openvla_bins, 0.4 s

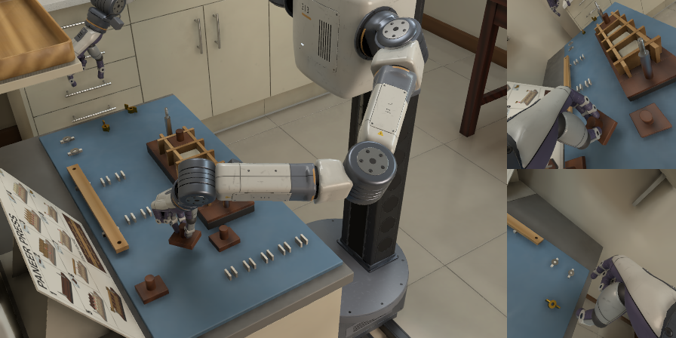R -459 -250 1647, 3 80 60, -85 34 -40, 40, tips 16 9 124, 15 85 125, 6 44 74, -10 40 66, -21 39 59. L -150 127 1282, 4 80 60, 63 45 -63, 13, tips 15 -31 124, 24 -59 125, 6 -59 126, -10 -40 59, -21 -40 54. Base. Camera 1758, -3 -80 -60

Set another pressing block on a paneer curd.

128 128 128 128 128 128 108 128 128 128 128 128 128 128 128 128 128 128 128 128 128 128 124 57 163 126 82 93 0 128 128 128 128 128 128 128 128 128 128 127 128 128 127 127 128 128 128
